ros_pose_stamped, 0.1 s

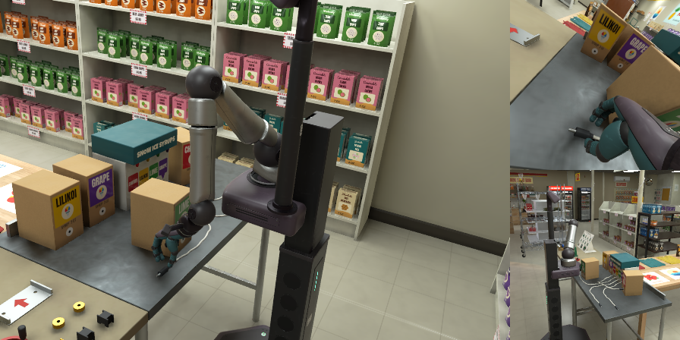R 232 325 43, 2 9 -100, 98 -21 0, 30, tips 15 24 124, 23 70 125, 6 70 126, -10 40 66, -22 39 60. Base. Camera -471 1263 885, 38 -83 -41, -89 -45 9
pose: {position: {x: 0.2325, y: 0.3252, z: 0.0431}, orientation: {x: -0.778, y: -0.627, z: -0.036, w: 0.030}}
gripper: {position: 0.0303}
thumb: {thumb_x: 0.0147, thumb_y: 0.0243, thumb_z: 0.1239}
index: {index_x: 0.0233, index_y: 0.0697, index_z: 0.1251}
middle: {middle_x: 0.0059, middle_y: 0.0695, middle_z: 0.1258}
ring: {ring_x: -0.0097, ring_y: 0.0405, ring_z: 0.0662}
little: {little_x: -0.0216, little_y: 0.0390, little_z: 0.0596}
base: {forward: 0.0000, left: 0.0000, turn_left: 0.000}

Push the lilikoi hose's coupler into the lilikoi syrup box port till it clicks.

pose: {position: {x: 0.2330, y: 0.3257, z: 0.0375}, orientation: {x: -0.780, y: -0.625, z: -0.037, w: 0.028}}
gripper: {position: 0.0304}
thumb: {thumb_x: 0.0151, thumb_y: 0.0244, thumb_z: 0.1237}
index: {index_x: 0.0233, index_y: 0.0698, index_z: 0.1251}
middle: {middle_x: 0.0059, middle_y: 0.0697, middle_z: 0.1258}
ring: {ring_x: -0.0097, ring_y: 0.0405, ring_z: 0.0663}
little: {little_x: -0.0214, little_y: 0.0390, little_z: 0.0597}
base: {forward: 0.0000, left: -0.0001, turn_left: -0.001}
